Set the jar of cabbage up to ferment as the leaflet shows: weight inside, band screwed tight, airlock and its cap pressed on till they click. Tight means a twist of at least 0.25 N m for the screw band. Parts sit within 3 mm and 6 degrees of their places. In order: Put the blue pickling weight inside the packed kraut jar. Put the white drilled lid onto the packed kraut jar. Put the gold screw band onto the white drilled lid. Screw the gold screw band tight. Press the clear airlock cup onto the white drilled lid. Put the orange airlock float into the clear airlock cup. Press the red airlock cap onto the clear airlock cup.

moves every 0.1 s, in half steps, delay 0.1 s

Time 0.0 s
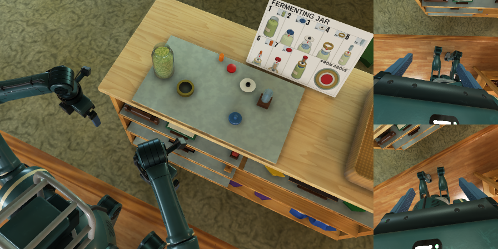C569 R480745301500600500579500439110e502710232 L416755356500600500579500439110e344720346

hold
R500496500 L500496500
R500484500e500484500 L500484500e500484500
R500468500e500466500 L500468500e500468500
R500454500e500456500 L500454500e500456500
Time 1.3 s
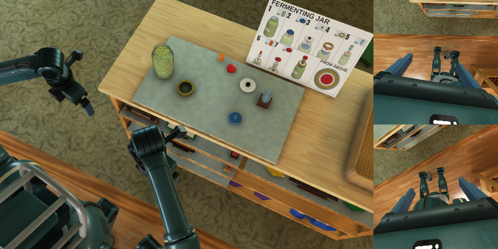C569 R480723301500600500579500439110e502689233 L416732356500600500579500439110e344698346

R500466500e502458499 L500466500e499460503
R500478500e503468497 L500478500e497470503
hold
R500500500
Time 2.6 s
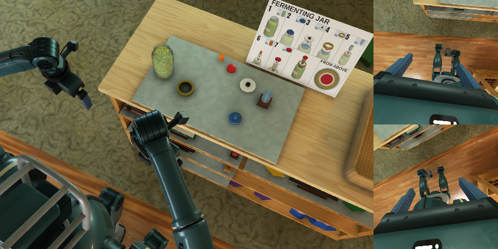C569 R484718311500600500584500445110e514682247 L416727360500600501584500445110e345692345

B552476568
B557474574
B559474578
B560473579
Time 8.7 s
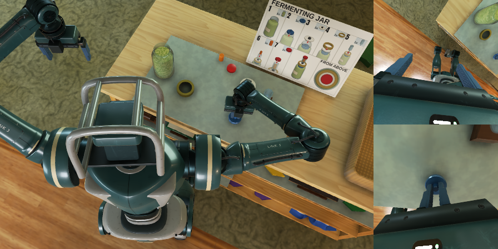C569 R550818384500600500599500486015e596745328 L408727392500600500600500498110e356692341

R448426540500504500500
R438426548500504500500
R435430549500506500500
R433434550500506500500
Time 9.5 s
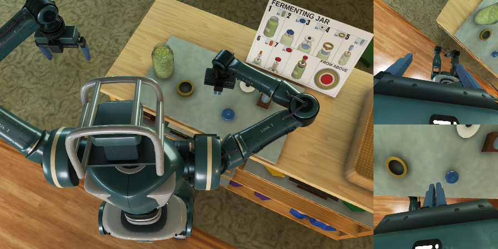C569 R532797398500600500598500481004e587733349 L408728392500600500600500498110e356692341

R517516488500500500521
R533534473500502500539
R551552458500504500500
R556560454500504500500
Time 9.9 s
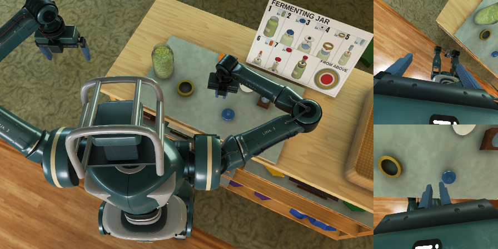C569 R538803394500600500598500480027e591737342 L408728392500600500600500498110e356692341

R548552462500504500500
R533538473
R517520488
hold
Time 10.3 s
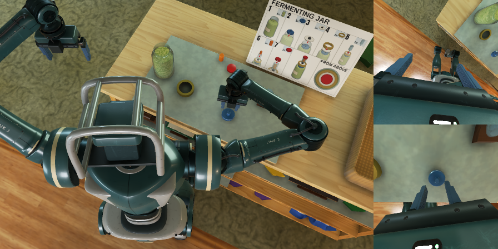C569 R545811387500600500598500478043e595743333 L408728392500600500600500498110e356692341

hold
R500500500
R500504500
R500518500
R499534498500500500489
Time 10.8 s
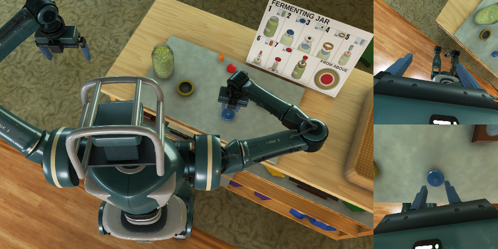C569 R545813387500600500598500478043e594743333 L408728392500600500600500498110e356692341

R499544498
R500544500500500500488
R500536500
R500524500
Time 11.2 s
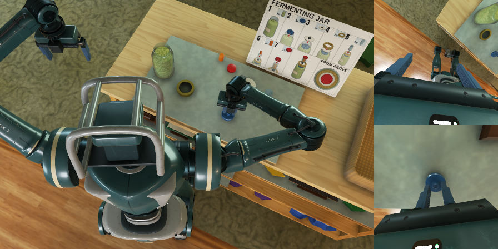C569 R545821387500600500598500478027e594744335 L408728392500600500600500498110e356692341

R500512500
hold
hold
R500500500500500500480
hold
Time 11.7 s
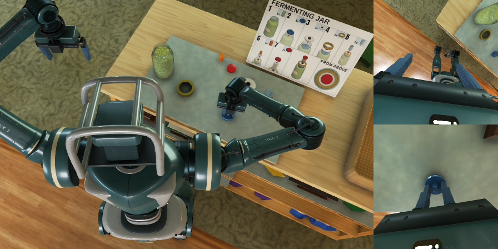C569 R545823387501600500598499478027e594745336 L408728392500600500600500498110e356692341

hold
hold
hold
hold
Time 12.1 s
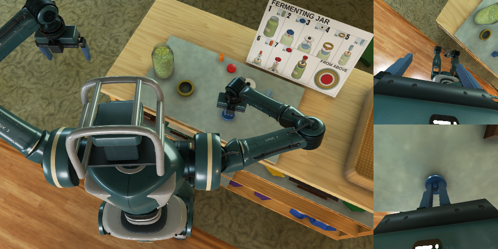C569 R545823387501600500598499478015e594745336 L408728392500600500600500498110e356692341

R490474508
R478448516500502500500e492478520
R461426529
R448420540500502500500
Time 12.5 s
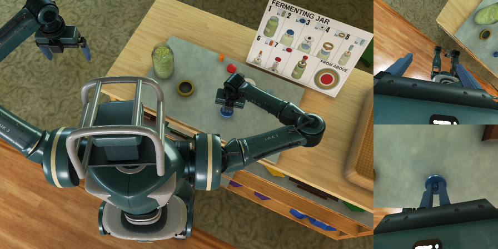C569 R541814390500600500597500477015e593741339 L408727392500600500600500498110e356692341

R440420547
R435424551500504500500
R433430551
R430432553500504500500e448450568
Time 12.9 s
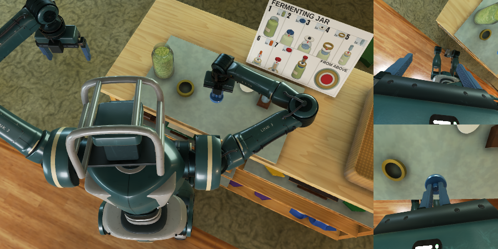C569 R528798401501600500597499475015e585733354 L408728392500600500600500498110e356692341

R428436553
R425438557500504500500
R424444559
R422448562501504502500
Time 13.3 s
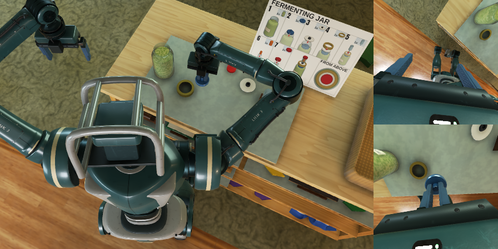C569 R512785413501600500596499473015e571724368 L408728392500600500600500498110e356692341

R420454563
R419460563
R417466564502502499500e407480548
R415474565500504500500e401486544
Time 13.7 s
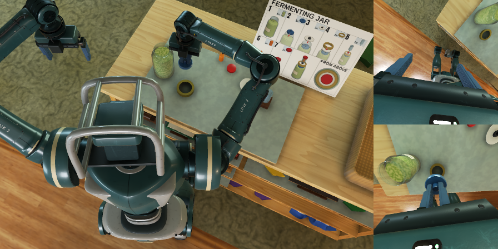C569 R496776426500600500596500471015e553720379 L408728392500600500600500498110e356692341

R414482567e396496542
R417490566
R432498554
R452502538
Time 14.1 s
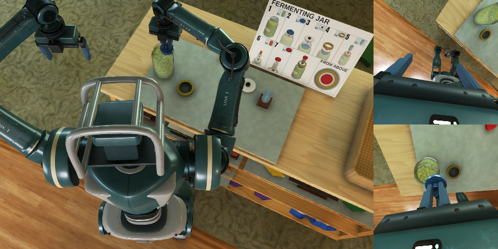C569 R479774439500600499595499470015e532721387 L408728393500600500600500498110e356692341

R476502521
hold
hold
hold
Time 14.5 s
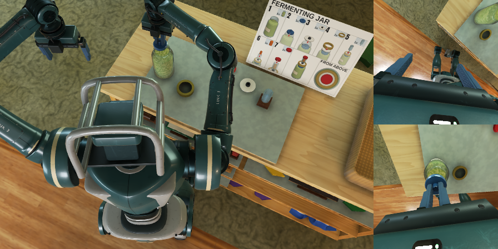C569 R476774441500600500595500470015e527722388 L408728392500600500600500498110e356692341

R504518501
R507538502
R505550502
R503550501
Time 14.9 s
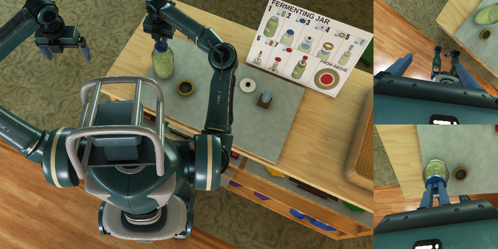C569 R477780442500600500595500470015e529724388 L408728392500600500600500498110e356692341

R500548500
R500544500
R500532500
R500520500
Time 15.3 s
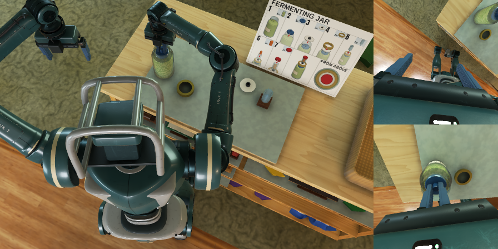C569 R477790442500600500595500470015e529729389 L408728393500600500600500498110e356692341

hold
hold
hold
R500504500500502500510
R500500500500502500508
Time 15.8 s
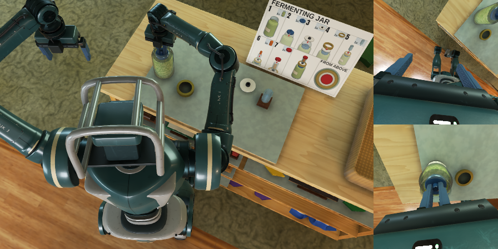C569 R477790442500600500595500470015e530729390 L408728392500600500600500498110e356692341

R500478500
R504452499501500502504
R526440495
R554444489500500500505
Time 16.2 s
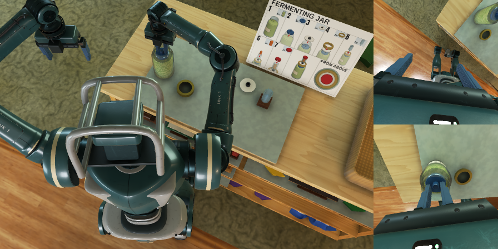C569 R477785441500600500595500469027e532726388 L408728392500600500600500498110e356692341

R581468484499502498500e571472472
R599492479500502500504
R605510479500504500500
R605518479500504500505
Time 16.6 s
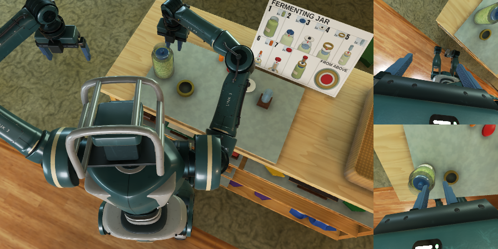C569 R495779438500600500595501468035e548723382 L408728392500600500600500498110e356692341

R603526480
R601532479499502498505
R599536479499504498500
R600538481500504500500e565518456
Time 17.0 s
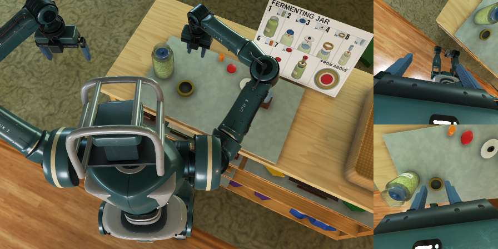C569 R516785433500600501594500466045e565726374 L408728392500600500600500498110e356692341

R598542482e558518456
R597546480500502500500
R595550481500504500500
R593552481499504498503
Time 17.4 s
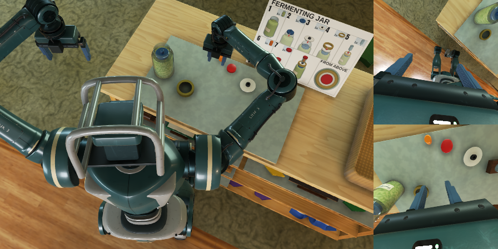C569 R536794429500600501593501464045e577731364 L408728392500600500600500498110e355692341

R591552482500504500500
R589554483
R589558483500502500500
R586558484
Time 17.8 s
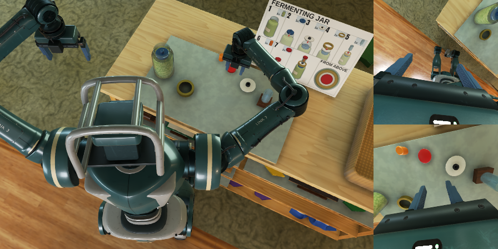C569 R555805425499600500592501462048e584738356 L408728392500600500600500498110e355692341

R568546488e514514480
R548532491
R524516496
hold
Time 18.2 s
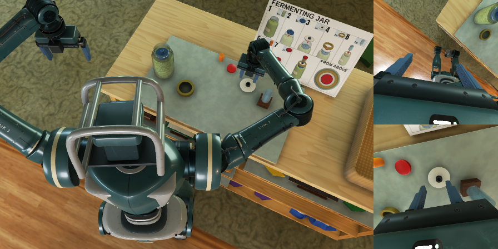C569 R568814423499600500592501462048e587740352 L408728392500600500600500498110e356692341

hold
hold
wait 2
R498500501
hold
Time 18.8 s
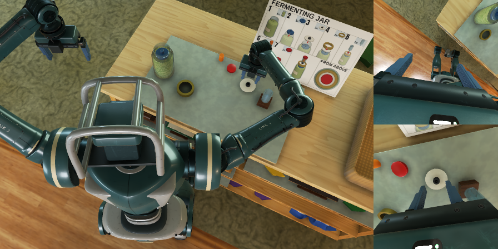C569 R568814423500600500592500462048e587740352 L408728392500600500600500498110e356692341

hold
hold
R501526497500500500494
R503550497500502500482
R503556497
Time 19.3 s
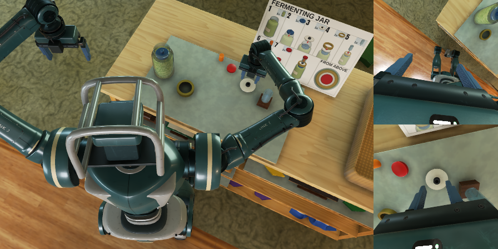C569 R568818422500600500592500462043e586742353 L408728392500600500600500498110e356692341

R500542500500500500500
R500522500
hold
R500500500
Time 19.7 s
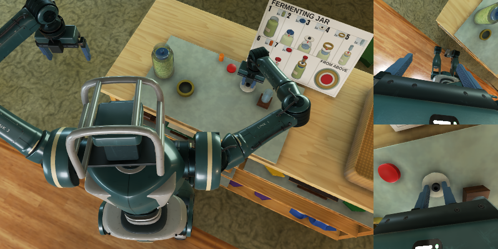C569 R569825422500600500592500461030e586744354 L408728392500600500600500498110e356692341

R500500500500500500479
hold
hold
hold
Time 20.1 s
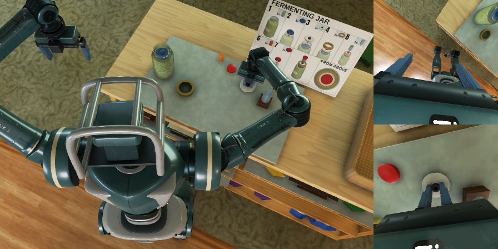C569 R569825422500600500592500461019e586744354 L408728392500600500600500498110e356692341

hold
hold
R486478503
R472452506
R451432511500498500500
